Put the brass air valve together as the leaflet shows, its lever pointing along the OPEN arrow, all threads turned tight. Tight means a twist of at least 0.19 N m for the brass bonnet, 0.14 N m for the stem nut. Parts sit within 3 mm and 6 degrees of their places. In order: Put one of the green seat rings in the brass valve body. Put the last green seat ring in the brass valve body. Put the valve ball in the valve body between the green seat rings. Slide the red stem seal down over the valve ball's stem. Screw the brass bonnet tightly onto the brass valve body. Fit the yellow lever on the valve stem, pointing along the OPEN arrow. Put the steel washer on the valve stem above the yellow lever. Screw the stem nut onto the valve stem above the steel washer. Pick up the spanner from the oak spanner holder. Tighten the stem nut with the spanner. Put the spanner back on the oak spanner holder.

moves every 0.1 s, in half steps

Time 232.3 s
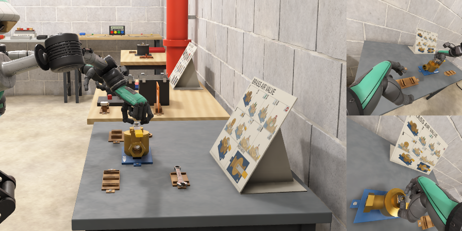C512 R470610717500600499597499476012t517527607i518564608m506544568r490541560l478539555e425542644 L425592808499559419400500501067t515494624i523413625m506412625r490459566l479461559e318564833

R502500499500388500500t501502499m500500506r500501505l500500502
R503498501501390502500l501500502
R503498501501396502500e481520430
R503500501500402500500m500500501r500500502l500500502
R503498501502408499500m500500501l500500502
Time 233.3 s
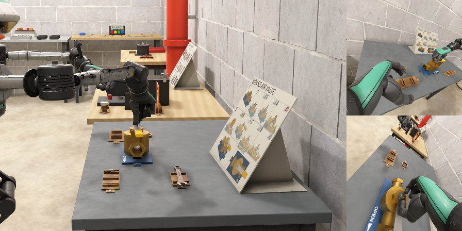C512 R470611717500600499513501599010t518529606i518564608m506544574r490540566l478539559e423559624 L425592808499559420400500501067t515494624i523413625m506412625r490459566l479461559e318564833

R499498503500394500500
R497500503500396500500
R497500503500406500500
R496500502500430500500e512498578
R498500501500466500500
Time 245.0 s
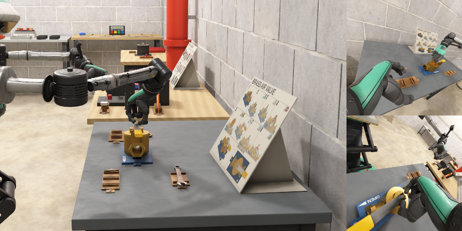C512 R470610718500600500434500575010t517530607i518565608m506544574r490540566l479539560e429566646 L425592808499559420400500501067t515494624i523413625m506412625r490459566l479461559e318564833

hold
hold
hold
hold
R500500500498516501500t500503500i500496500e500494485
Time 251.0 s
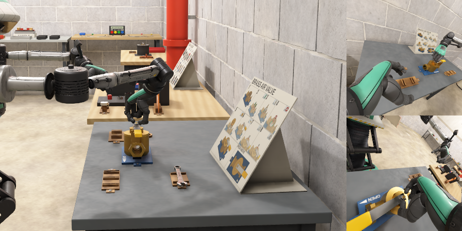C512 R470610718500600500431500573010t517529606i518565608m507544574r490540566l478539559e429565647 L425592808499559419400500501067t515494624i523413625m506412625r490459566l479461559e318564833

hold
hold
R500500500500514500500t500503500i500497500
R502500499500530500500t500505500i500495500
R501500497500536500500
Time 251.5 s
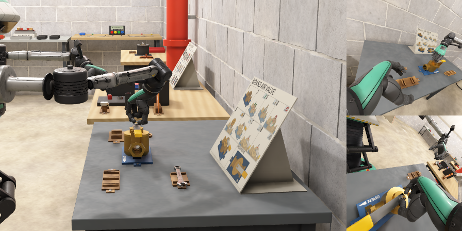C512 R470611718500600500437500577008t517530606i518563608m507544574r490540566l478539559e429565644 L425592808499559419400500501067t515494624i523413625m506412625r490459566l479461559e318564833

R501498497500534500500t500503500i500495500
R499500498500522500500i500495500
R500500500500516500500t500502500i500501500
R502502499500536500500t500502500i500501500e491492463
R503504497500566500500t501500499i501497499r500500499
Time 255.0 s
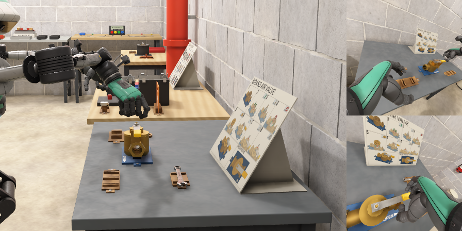C512 R469601697512598515580500440025t517519607i517575608m506543573r490541562l478539558e421549623 L425592808500559419400500501067t515494624i523413625m506412625r490459566l479461559e318564833

R495484393522502484500i499500500m500500501r500500502
R497484392521502482500r500500502l500500502
R497486392521502482500r500500502l500500501
R495490393522502484500
R495492391520502485500r500499501
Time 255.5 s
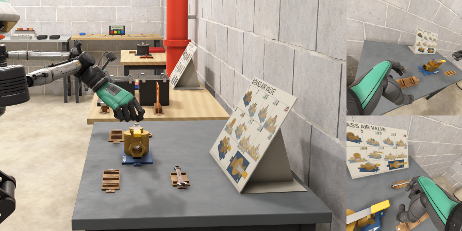C512 R468597670527590534579499439025t517519606i516575608m506543574r490541565l478539560e396558593 L425592808499559419400500501067t515494624i523413625m506412625r490459566l479461559e318564833

R497494390520502485500
R497498390520502485500
R497502390518504486500e375544467 Le500502500
R497502390518504486500e381546481
R495504393518502486500e391540495
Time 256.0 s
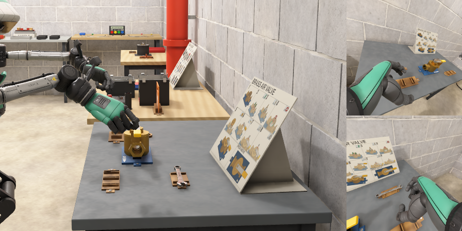C512 R467596641539579548578500437025t517519606i516575608m506543574r490540566l479539560e363570581 L425592808499559419400500501067t515494624i523413625m506412625r490459566l479461559e318564833

R495506393516502487500e400530501
R497506392516502487500e416526508
R498512399517502488500
R498516409517502488500
R498524434512502488500
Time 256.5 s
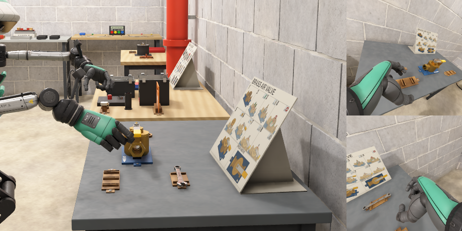C512 R467597617548567557577500436025t516519606i516575608m506543574r490540566l479539560e342576583 L425592808500559419400500501067t515494624i523413625m506412625r490459566l479461559e318564833

R499530461509502492500
R498524486
R498510496502500499500
hold
hold
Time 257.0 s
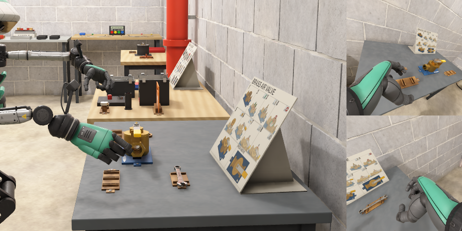C512 R466602609551560561576500435025t516519606i516575608m506543574r490540566l479539560e339576583 L425592808499559419400500501067t515494624i523413625m506412625r490459566l479461559e318564833

B500498499
B502491496
B504478489
B506464483
B508453477
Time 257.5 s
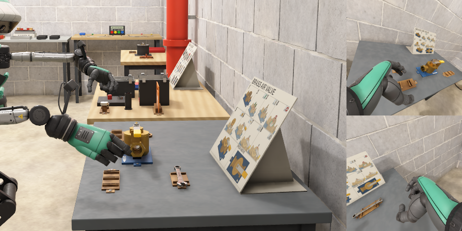C512 R467601599553561559574500433025t516519606i516575608m506543574r490540566l479539560e339576575 L431592799497559419400500503067t515494624i523413625m506412625r490459566l479461559e325564826

R504506489502500499500 B509446474
R502502495 B509442472
B509441472
B509445473
B508452476
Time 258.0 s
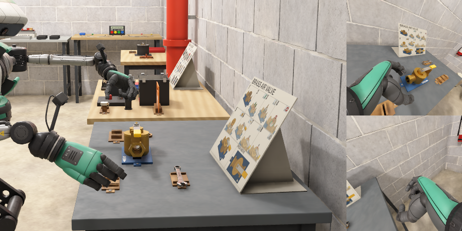C512 R468602559559560554568500427025t516519606i516575608m506543574r490540566l479539560e337576547 L451592762490559420401500513067t515494624i523413625m506412625r490459566l479461559e350564797

B506462481
B504474487
B502488494
hold
hold
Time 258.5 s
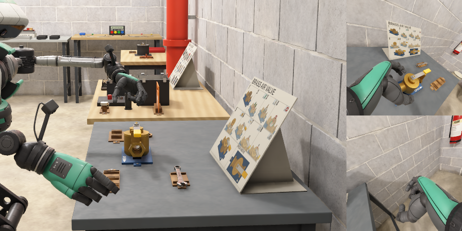C512 R466603538561560551564500423025t516519606i516575608m506543574r490540566l479539560e336576535 L460592741486560421402500518067t515494624i523413625m506412625r490459566l479461559e358564785

hold
hold
hold
hold
hold
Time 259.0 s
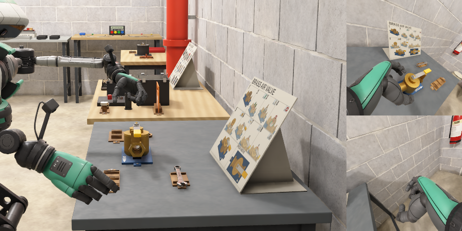C512 R466602539561560551564500423025t516519606i516575608m506543574r490540566l479539560e336576535 L459592742486559421402500518067t515494624i523413625m506412625r490459566l479461559e358564785

hold
hold
L510498478506498499500t500499500i500502500m500502500
L522498454514496498500t500493500i500507500m500507500
L534500431521494498500t500488500i500512500m500512500
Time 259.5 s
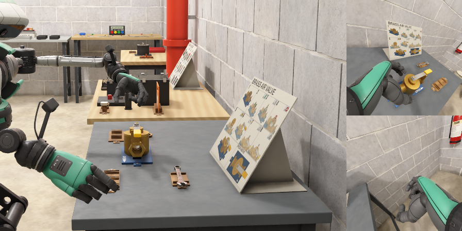C512 R466602539561560551564500423025t516519606i516575608m506543574r490540566l479539560e336576535 L462592737487563424401500517062t515492625i523415625m506415625r490459566l479461559e360563785

L541500419525492498500t500489500i500512500m500512500
L546500409529492496500t500490500i500510500m500507500
L546498404531492496500t500497500i500505500m500505500
L545500402531492496500t500497500i500503500m500503500e577462482
L548504403530492498500t500500499i500501500m500501500e584456468
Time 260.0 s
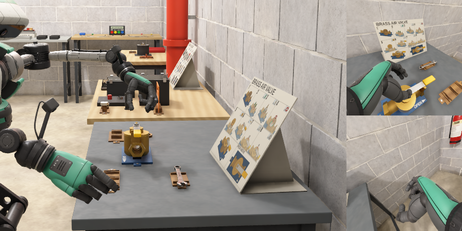C512 R466602539561560551564500423025t516519606i516575608m506543574r490540566l479539560e336576535 L473593714494581442400499509036t515480625i523429625m506428625r490459566l479461559e375558782

L549508405530492498500t500494499i500504499m500503499l500500499e590456461
L547514406527490497500t500498500i501500500m500501500l500501500e593458449
L547520406527492497500t500496500i500502500m500503500l500501500e593460438
L545524407528492499500t500490498i499504499m500505498r500500498l500500498e596464424
L546528409526492500500t500501500i500499500m500499500r500500501l500499500e590470416
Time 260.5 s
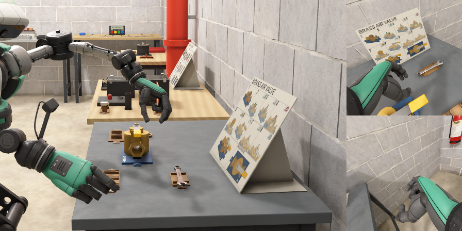C512 R466602539561560551564500423025t516519606i516575608m506543574r490540566l479539560e336576535 L485597691498593462400499503029t515475624i524432625m506431625r490459565l479462559e400547767

L546532410523492499500e585476405
L545538413522492499500e578488399
L545538413522492499500e571494391
L545540413524492501500
L545540413524494501500
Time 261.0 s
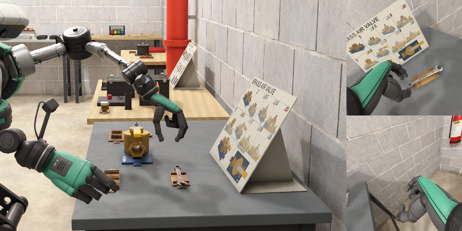C512 R466602539561560551564500423025t516519606i516575608m506543574r490540566l479539560e336576535 L498608665500599485400499495032t515477624i524430625m506430625r490459566l478460559e421544738

L539546423520494500500
L530548439517494499500
L520544465513496499500
L509536485509496501500e506516458
L504524498
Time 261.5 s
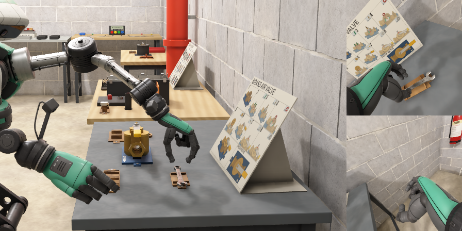C512 R466602539561560551564500423025t516519606i516575608m506543574r490540566l479539560e336576535 L505620652500600499400500491032t515477624i524430625m506430625r490459566l478460559e427551716

L500512500
hold
hold
hold
hold
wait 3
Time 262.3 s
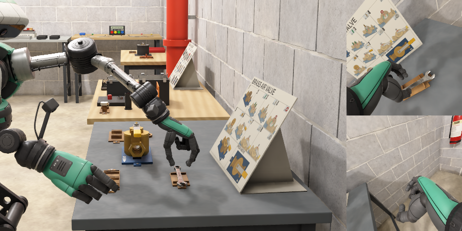C512 R466602539561560551564500423025t516519606i516575608m506543574r490540566l479539560e336576535 L505621652500600500400500491032t515477624i524430625m506430625r490459566l478460559e427551715

L503500501
hold
hold
hold
L498514501t500496500i500504500m500505500
L497528499
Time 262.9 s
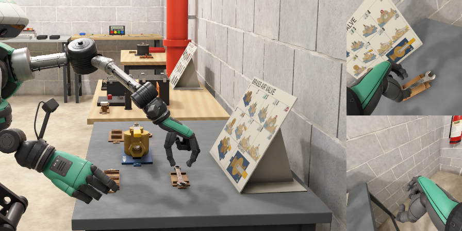C512 R466602539561560551564500423025t516519606i516575608m506543574r490540566l479539560e336576535 L505622652500600500400500491030t515476624i524431625m506431625r490459566l478460559e427552715

L497536499t500496500i500504500m500505500
L498536501t500497500i500504500m500505500
L498532501t500497500i500504500m500505500
L498522501t499497500i500505500m500505500
L499510498t499497500i500505500m500505500
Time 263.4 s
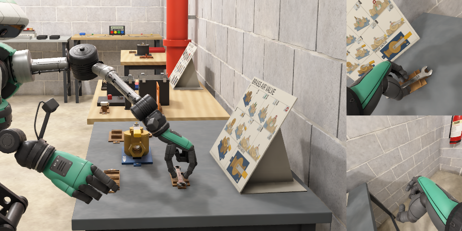C512 R466602539561560551564500423025t516519606i516575608m506543574r490540566l479539560e336576535 L505631652500600500400500491017t515470624i524438625m506439625r490459566l478460559e428557714

Lt500497500i500505500m500505500
Lt500496500i500505500m500505500
Lt501495500i500505500m500501500
Lt501500500i500505500
Lt501494499i499502499m500503499r500500499
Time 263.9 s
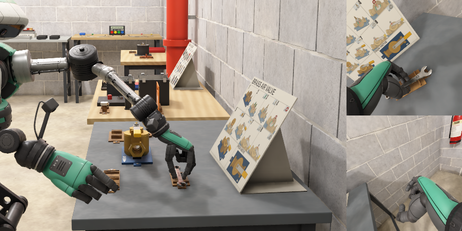C512 R466602539561560551564500423025t516519606i516575608m506543574r490540566l479539560e336576535 L505631652500600499400500491011t514469625i524444626m506443626r490459566l478460559e428557714

Lt501487496i498505498m500507497r500500497l501500498
Lt502479493i498508496m499509496
Lt503478492m499509495r500500497l501500497
L501500502i498510496m499510495r500500497
L501484502r500500497l500500498e499484498
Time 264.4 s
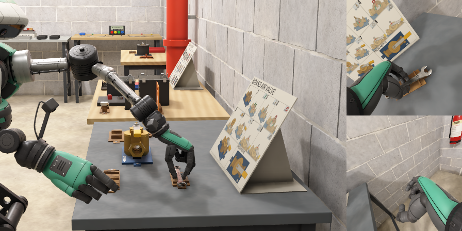C512 R466602539561560551564500423025t516519606i516575608m506543574r490540566l479539560e336576535 L504631652500600499400500491008t515468624i524445625m506444625r490460562l479460556e428557714

L500464504r500500497l500500498
L497440512t502480493r500500497l500500498
L491428525
L487418540r500499497l500499498
L482420554500498500500e481450556
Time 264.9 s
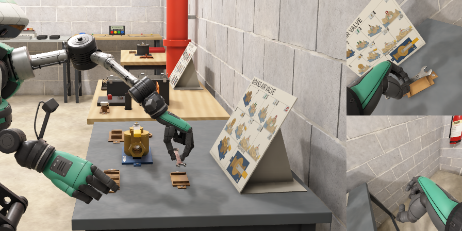C512 R466602539561560551564500423025t516519606i516575608m506543574r490540566l479539560e336576535 L503616657500600500400500491008t515468624i524444625m506444625r490459558l479460553e426548721

L472430566500496500500e473450568
L461446577501494502500r499499499l500499499e468458572
L455462582501492502500e461470582
L448480587501492502500e459480581
L448478587498492501500r500499499e451480580
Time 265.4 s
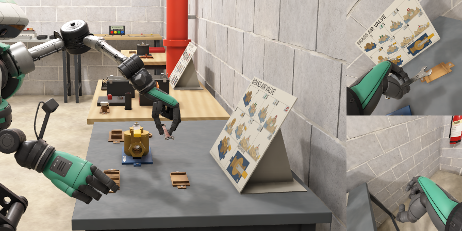C512 R466602539561560551564500423025t516519606i516575608m506543574r490540566l479539560e336576535 L493602677501600500401501485008t515468624i524444625m506444625r490458557l478459551e417537742

L446484588499490503500e448488577
L446484588501490502500e445494574
L446486588501490502500e439498572
L446490588501490502500e436504569
L448492587501490502500e433510566
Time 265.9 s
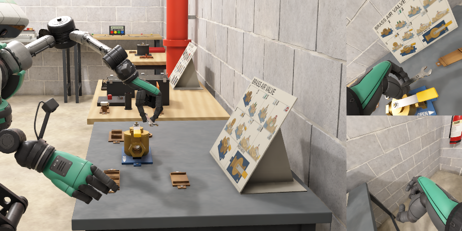C512 R466602539561560551564500423025t516519606i516575608m506543574r490540566l479539560e336576535 L479599701500600500403500477008t515468624i524444625m506444625r490457556l478458551e401536762

L449496589501490502500e429518563
L447504590501490502500e426528560
L449510589501490502500e425536554
L450516587501490502500
L456518580500490500500
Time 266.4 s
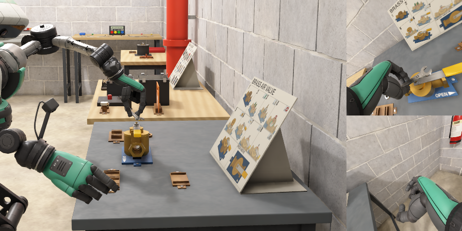C512 R466602539561560551564500423025t516519606i516575608m506543574r490540566l479539560e336576535 L466600725500600500405500468008t515468624i524444625m506444625r490457556l478458551e381545778

L461518571500492500500
L471514554501494502500
L480510535501496502500
L489506520
L495502509501498502500
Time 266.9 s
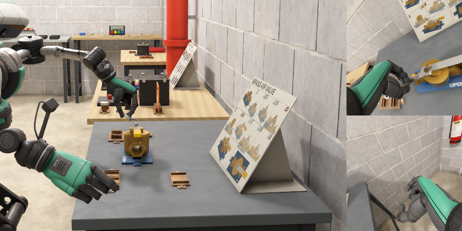C512 R466602539561560551564500423025t516519606i516575608m506543574r490540566l479539560e336576535 L459603738500600500407500463008t515468624i524444625m506444625r490457556l478458551e368554783

hold
Lt501480493
hold
hold
hold
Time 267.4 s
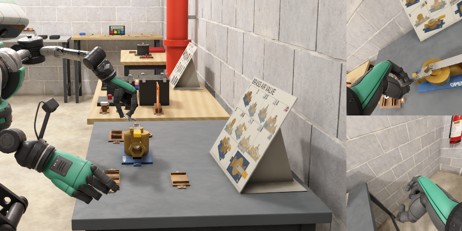C512 R466602539561560551564500423025t516519606i516575608m506543574r490540566l479539560e336576535 L459603738499600500407499462008t514467624i524445625m506444625r490457556l478458551e368554783

L502502499500502496500
L504506498499504494500
L504508498499504494500
L504508500499502494500
L504508500500502496500
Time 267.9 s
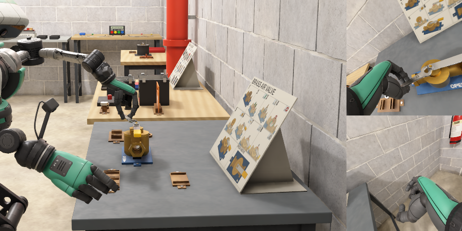C512 R466602539561560551564500423025t516519606i516575608m506543574r490540566l479539560e336576535 L460605738504600500407504465008t514467624i524445625m506444625r490457556l478458551e367555784

L502506499
L501506497
L501506497
hold
hold
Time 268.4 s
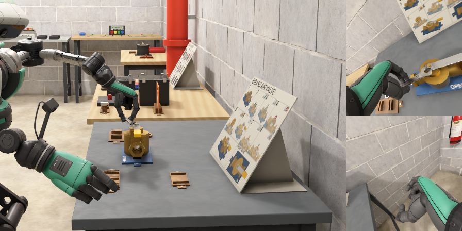C512 R466602539561560551564500423025t516519606i516575608m506543574r490540566l479539560e336576535 L460607738505600500406505465008t514467624i524445625m506444625r490457556l478458551e368556784

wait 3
L501500502
L503500501
L504500498
L503498497
L503498497
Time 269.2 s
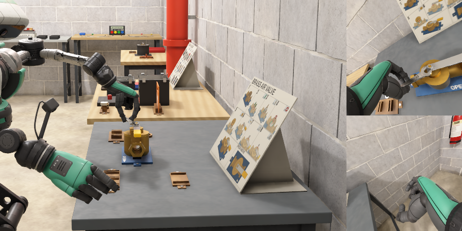C512 R466602539561560551564500423025t516519606i516575608m506543574r490540566l479539560e336576535 L461607738505600500406504465008t514467624i524445625m506444625r490457556l478458551e368555783

L503498497
L502498495
L502498495
L504498494
L505498491
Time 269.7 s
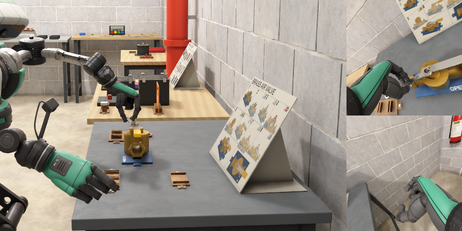C512 R466602539561560551564500423025t516519606i516575608m506543574r490540566l479539560e336576535 L462607737505600500406505465008t514468624i524445625m506444625r490457556l478458551e369555783

L504500494
L504500494
L504498494
L504498494
hold
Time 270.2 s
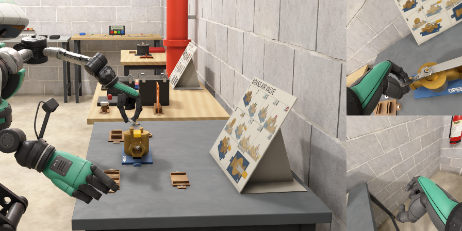C512 R466602539561560551564500423025t516519606i516575608m506543574r490540566l479539560e336576535 L463607735505600500406505465008t514468624i524445625m506444625r490457556l478458551e372553783

L501500497
hold
L502498499
hold
hold
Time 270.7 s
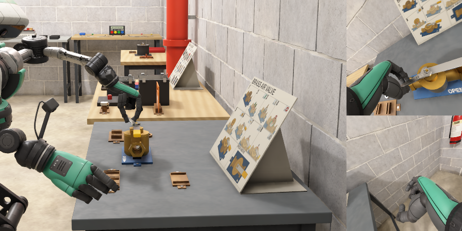C512 R466602539561560551564500423025t516519606i516575608m506543574r490540566l479539560e336576535 L463607735505600500406505465008t514468624i524445625m506444625r490457556l478458551e372553782

hold
L504500500500508500500
L510500502500516500500
L513498505500522500500t503480493
L515498504500526500500
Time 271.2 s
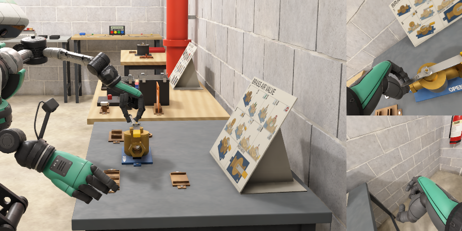C512 R466602539561560551564500423025t516519606i516575608m506543574r490540566l479539560e336576535 L466607736505600499403504477008t514468624i524445625m506444625r490457556l478458551e371554783

L517500504499528498500
L517500504499528498500
L517498504500526500500
L518498501500526500500
L518498501499528498500
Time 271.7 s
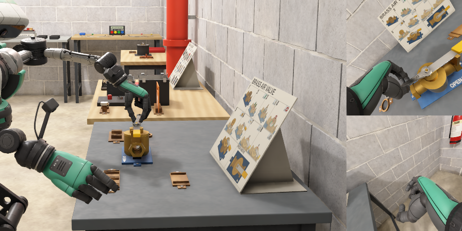C512 R466602539561560551564500423025t516519606i516575608m506543574r490540566l479539560e336576535 L470607736504600498400504503008t514468624i524445625m506444625r490457556l478458551e371555783

L518500501499528498500
L517500499500526500500
L516498497500526500500
L514500498500524500500
L511500500500518500500
